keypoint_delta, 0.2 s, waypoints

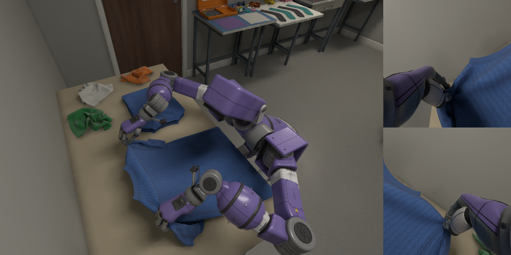R -264 759 618, -27 95 -16, -83 -31 -46, 0, tips 16 47 121, 19 59 126, 3 54 124, -13 50 122. L -77 759 279, -27 95 -15, 83 31 46, 0, tips 16 -47 121, 24 -58 126, 4 -54 124, -13 -49 121. Base. Camera 1697, 1 73 69, 100 -2 0

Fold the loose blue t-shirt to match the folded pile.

R499500500t504528483i501475489m501490495r501500500 L499500499t504472483i495525488m501509495r500500500
